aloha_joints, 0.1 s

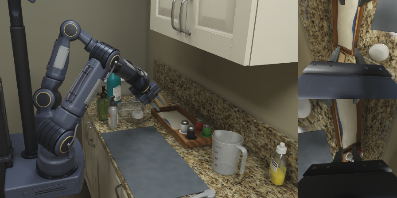R joints -36 47 4 85 -66 44 -11, 583 74 137, 65 0 -76, 76 0 65, 28. L joints -20 25 -17 105 -50 18 -47, 582 196 136, 65 0 -76, -76 0 -65, 45. Torso joints 544. Base. Camera 3 -1282 717, 34 88 -35, 94 -35 2
[-0.353, 0.428, -0.288, 1.835, -0.868, 0.307, -0.812, 0.41, -0.631, 0.826, 0.063, 1.477, -1.161, 0.771, -0.189, 0.26, 0.544, 0.000, 0.000, 0.000]

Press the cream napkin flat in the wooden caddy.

[-0.371, 0.364, -0.279, 1.873, -0.864, 0.347, -0.818, 0.64, -0.656, 0.781, 0.070, 1.511, -1.144, 0.805, -0.179, 0.59, 0.544, 0.000, 0.000, 0.001]
